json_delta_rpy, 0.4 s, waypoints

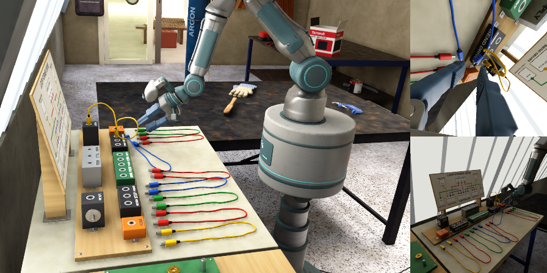R 638 -43 102, 75 -10 -65, 65 30 70, 27. Base. Camera 630 1396 655, -15 -91 -38, -99 13 7

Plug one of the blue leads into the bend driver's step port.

{"arm": {"position": {"x": 16.0, "y": 14.1, "z": -20.1}, "rotation": {"roll": 21.0, "pitch": -13.6, "yaw": -12.1}}, "base": {"forward": 0.7, "left": 0.9, "turn_left": 0.0}}
